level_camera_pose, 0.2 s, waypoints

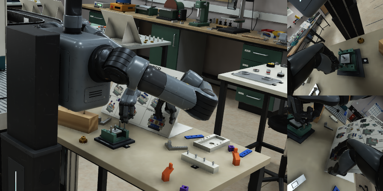R 146 644 1786, 0 100 0, -67 0 75, 53, tips 17 12 124, 27 81 125, 6 81 125, -13 40 67. L -27 639 1719, 1 100 -2, 24 2 97, 0, tips 17 -40 123, 24 -52 124, 6 -54 124, -13 -42 58. Base. Camera 734, 2 29 96, 100 -8 0
R537661696500600500433500575053t500500500i500500500m500500500r500500500 L493660680501600498524502597000t500500500i500500500m500500500r500500500 B500500500

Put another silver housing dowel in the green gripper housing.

R537661696501600500434500575053i500499500m500499500r500500499 L493660680500600499524501597000t500496499i500502499m500502500r500501501
